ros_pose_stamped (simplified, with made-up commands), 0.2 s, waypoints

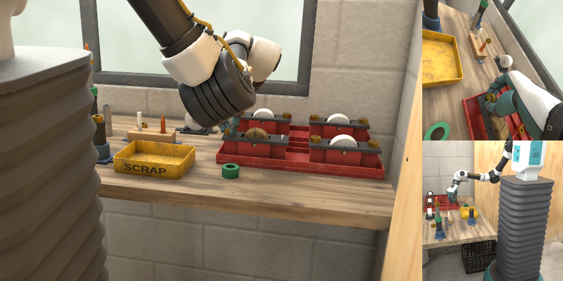R 460 -352 82, 0 -1 -100, 78 62 -1, 18, tips 16 30 125, 24 62 126, 7 64 125, -10 42 56, -22 42 51. Base. Camera -542 -436 406, 93 12 -34, 13 -99 1
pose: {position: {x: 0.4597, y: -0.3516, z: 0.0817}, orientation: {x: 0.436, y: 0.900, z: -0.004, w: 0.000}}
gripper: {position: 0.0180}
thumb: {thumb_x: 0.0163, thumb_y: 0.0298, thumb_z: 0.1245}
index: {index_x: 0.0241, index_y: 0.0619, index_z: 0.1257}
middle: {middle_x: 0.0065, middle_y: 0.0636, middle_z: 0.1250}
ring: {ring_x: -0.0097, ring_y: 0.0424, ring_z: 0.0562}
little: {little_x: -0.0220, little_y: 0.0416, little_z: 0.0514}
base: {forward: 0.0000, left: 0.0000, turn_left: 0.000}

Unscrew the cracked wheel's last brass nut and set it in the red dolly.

pose: {position: {x: 0.4602, y: -0.3532, z: 0.0823}, orientation: {x: 0.206, y: 0.979, z: 0.000, w: -0.002}}
gripper: {position: 0.0030}
thumb: {thumb_x: 0.0155, thumb_y: 0.0441, thumb_z: 0.1203}
index: {index_x: 0.0222, index_y: 0.0542, index_z: 0.1227}
middle: {middle_x: 0.0063, middle_y: 0.0569, middle_z: 0.1225}
ring: {ring_x: -0.0099, ring_y: 0.0419, ring_z: 0.0567}
little: {little_x: -0.0214, little_y: 0.0408, little_z: 0.0520}
base: {forward: -0.0001, left: 0.0000, turn_left: 0.000}
